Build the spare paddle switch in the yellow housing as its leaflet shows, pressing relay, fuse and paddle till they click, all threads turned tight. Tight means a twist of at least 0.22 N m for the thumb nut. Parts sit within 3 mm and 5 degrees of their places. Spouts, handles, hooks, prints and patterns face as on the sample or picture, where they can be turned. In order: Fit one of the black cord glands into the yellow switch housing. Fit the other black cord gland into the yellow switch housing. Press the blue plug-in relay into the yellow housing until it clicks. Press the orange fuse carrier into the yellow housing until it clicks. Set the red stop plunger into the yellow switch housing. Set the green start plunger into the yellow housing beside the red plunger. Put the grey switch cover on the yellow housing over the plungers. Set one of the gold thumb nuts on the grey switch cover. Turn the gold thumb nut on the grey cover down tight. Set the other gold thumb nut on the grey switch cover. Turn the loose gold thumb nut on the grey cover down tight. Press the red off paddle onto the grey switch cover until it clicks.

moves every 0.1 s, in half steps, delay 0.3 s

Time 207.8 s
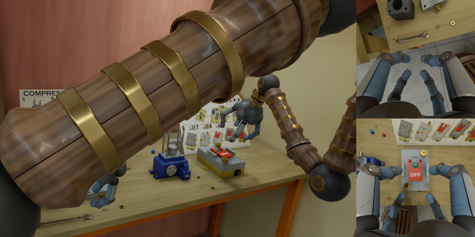C517 R574595543477587544593534482095t500443679i557500679m500557679r443500679e622589430 L450607413467591523553498585043t500531678i531500679m500469679r469500679e464534294

done
